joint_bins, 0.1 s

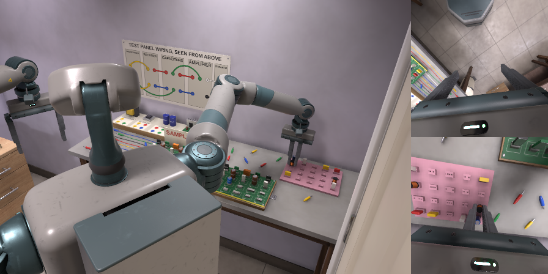R joints 98 44 104 78 80 72 124, 226 -857 35, 1 0 -100, 89 45 1, 16. L joints 104 17 -88 86 -77 97 -110, 623 28 254, 0 0 -100, 0 100 0, 128. Torso joints 648. Base. Camera -440 150 837, 68 -53 -51, -61 -80 2

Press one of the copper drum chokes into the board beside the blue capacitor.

128 128 128 128 128 128 128 1 128 128 128 128 128 128 128 255 128 128 128 128
